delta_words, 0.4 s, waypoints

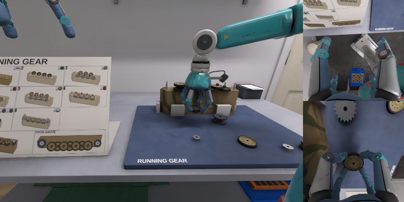R 159 185 424, -1 100 0, -70 -1 -71, 43, tips 0 -28 123, 28 0 122, 0 29 123, -29 0 123. L -193 -35 190, 0 100 0, 73 0 68, 126, tips 0 73 123, 73 0 123, 0 -73 123, -73 0 123. Base. Head -43 21. Camera 1077, 0 36 93, 100 0 0

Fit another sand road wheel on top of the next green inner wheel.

R right 42 up 90 away 44 tipaway 0 close 15t500511496i486500495m500484494r514500495 L right 0 tipaway 0 B500500500
